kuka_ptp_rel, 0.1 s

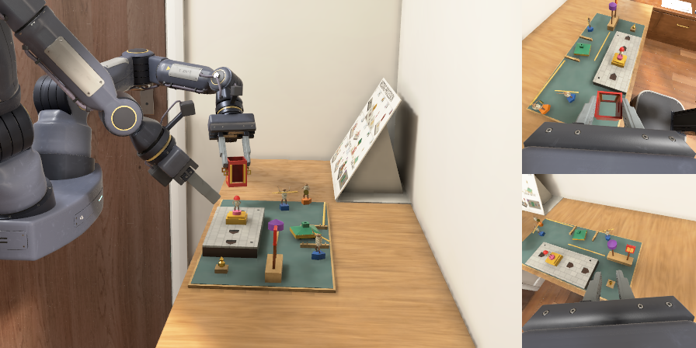R joints 39 15 29 131 139 4 -3, 461 -214 165, 64 29 -71, 42 -91 0, 26. L joints 69 65 81 104 128 -57 -53, 472 203 124, 18 -65 -74, -97 -26 0, 44. Torso joints 521. Base. Camera 627 -1510 550, -5 96 -26, 100 6 1

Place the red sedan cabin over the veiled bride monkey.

L: PTP_REL {A1 -3.62, A2 -0.21, A3 -0.31, A4 -0.31, A5 0.11, A6 -0.03, A7 1.48}
L: GRIP(40.8)
